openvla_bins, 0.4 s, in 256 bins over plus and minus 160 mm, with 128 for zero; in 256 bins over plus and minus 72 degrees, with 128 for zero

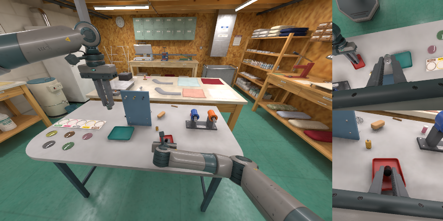R 2 201 736, 8 1 100, 100 6 -8, 21. L -266 -34 510, 0 85 52, -99 -6 10, 21. Base. Camera 587, 0 -85 -53

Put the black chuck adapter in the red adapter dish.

128 128 128 128 128 128 88 128 128 128 128 128 128 0 128 128 128
